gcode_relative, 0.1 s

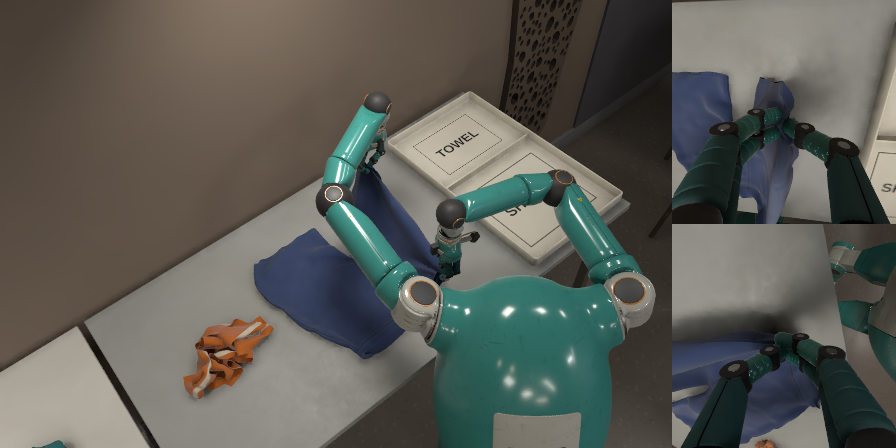R 280 146 936, 0 0 -100, -93 -36 0, 0, tips 0 -2 145, 12 -2 144, -12 8 149. L 612 345 1003, 2 14 -99, 60 -79 -10, 0, tips 0 7 142, 12 -9 145, -12 -10 145. Base. Camera -723 309 2367, 63 7 -77, 2 -100 -7

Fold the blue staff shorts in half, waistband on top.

M100 (base) -2.1 3.0 0.0
